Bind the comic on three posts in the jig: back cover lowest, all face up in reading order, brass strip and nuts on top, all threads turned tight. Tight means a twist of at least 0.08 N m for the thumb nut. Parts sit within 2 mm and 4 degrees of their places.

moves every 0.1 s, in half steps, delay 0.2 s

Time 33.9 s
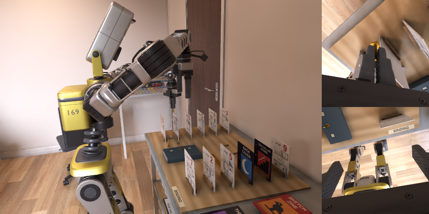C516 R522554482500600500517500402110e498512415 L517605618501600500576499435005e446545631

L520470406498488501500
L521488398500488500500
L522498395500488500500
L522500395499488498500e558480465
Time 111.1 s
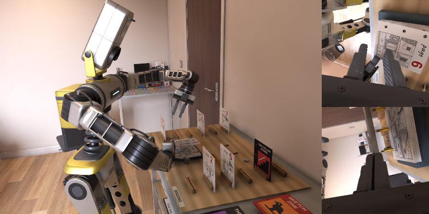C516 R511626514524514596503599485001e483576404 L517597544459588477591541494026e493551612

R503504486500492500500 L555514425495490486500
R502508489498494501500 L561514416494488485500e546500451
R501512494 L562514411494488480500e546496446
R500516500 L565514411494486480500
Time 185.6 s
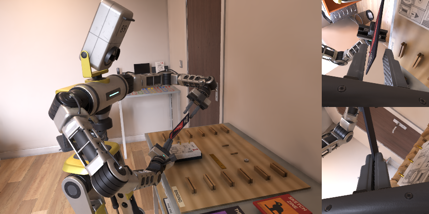C516 R507613506539468586574567491002e459595402 L531590526439561450574567491026e509555600

R505510507495494521500 L519488528504502495500
R505512511494492526500 L505508528508504490500
R505512511493492532500 L495524528510506486500
R505512511494492533500 L488532525511506485500
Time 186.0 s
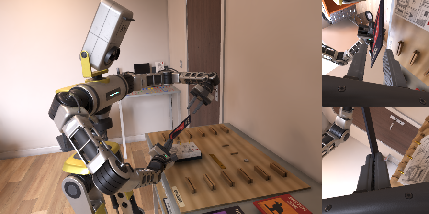C516 R508615507539475589566575492002e462591401 L535587532440564452575565492026e509554601

R507512510493492532500 L486534522513506486500
R505512511493490532500 L486534522513506486500
R504512512493490532500 L487534524511506485500
R505512511493492532500 L487532524511506485500
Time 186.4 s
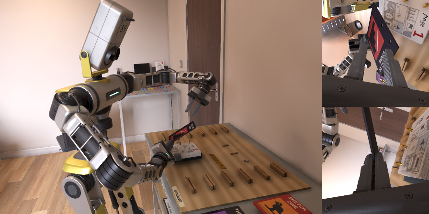C516 R509617509538490592546588491002e465586401 L532594537445574460582557493026e505554604

R505512511493492532500 L486532522510506486500
R505510511493490532500 L488532521511506488500
R504512509493490532500 L489528520509504489500
R504514509493492529500 L491524516508504490500
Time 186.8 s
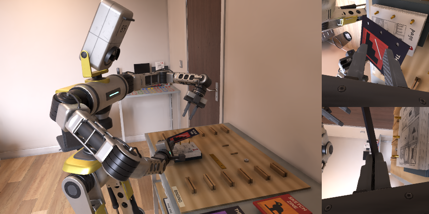C516 R510620512533502594526596489002e470581402 L530600541452581468587549494026e502554607

R503518508496494522500 L493520515508504490500
R501524504497496514500 L494516512507504493500
R499520503 L496510508
R500510500499500503500 L499504503502500499500
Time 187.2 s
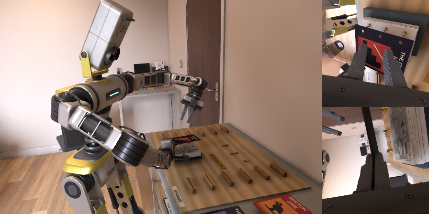C516 R511623514525513596506599485002e476574406 L528606545458587475590542494026e499554609

hold
hold
hold
R500506500
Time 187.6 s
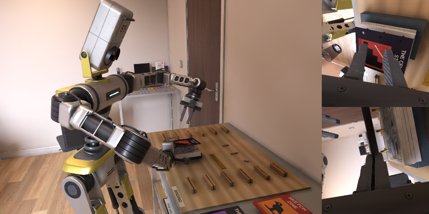C516 R511626514524514596503599484002e477574408 L527607546459588477591541494026e499554610

R500512500
R500514500
R500516500
R500516500
R500512500
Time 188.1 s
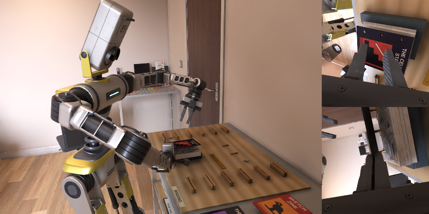C516 R511628514524514596503599485002e477575409 L527607546459588477591541494026e499554610

R500506500
R500502500
hold
hold
